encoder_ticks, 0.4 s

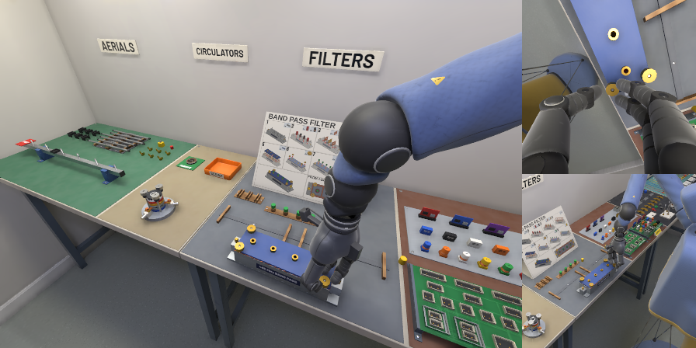R joints 128 19 -114 140 -57 15 -119, 460 -13 95, 0 0 -100, 84 -55 0, 21, tips 0 -23 176, 15 21 178, -15 21 178. Torso joints 596. Camera 139 25 577, 78 27 -57, 32 -95 0
3499,2262,749,3635,1405,2217,691,21,0,-23,176,15,21,178,-15,21,178,596

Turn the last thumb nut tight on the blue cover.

3497,2257,738,3636,1410,2210,200,21,0,-22,176,15,21,178,-15,21,177,595
